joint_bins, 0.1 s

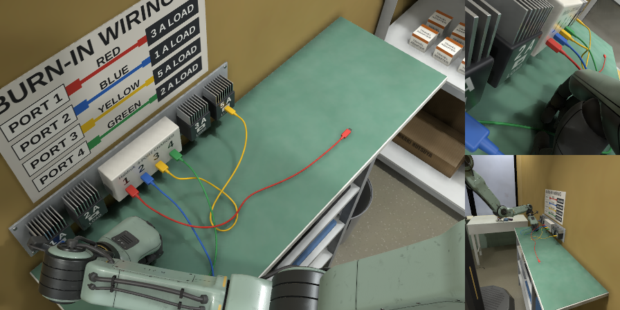R joints 22 30 64 -36 -106 112, 545 -325 -2, 5 -5 -100, -76 -65 0, 6, tips 22 39 128, 24 74 130, 8 53 90, -14 48 80. Torso joints 710. Base. Camera 443 101 928, -12 -55 -82, -98 21 0

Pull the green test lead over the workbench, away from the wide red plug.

128 128 127 128 128 128 13 128 127 128 128 128 128 128 128 128 128 128 128 128 128 128 128
